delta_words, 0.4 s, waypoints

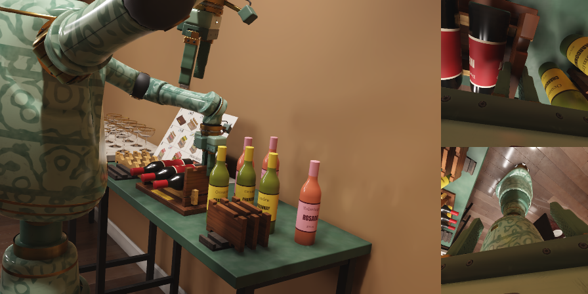R -50 44 882, -13 99 9, -16 7 -99, 110. L -8 367 1390, 1 100 0, 63 0 -78, 14. Base. Camera 495, 2 20 98, 100 -9 0

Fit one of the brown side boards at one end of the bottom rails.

R right 0 L right 0 tipaway 0 open 16 B501500499
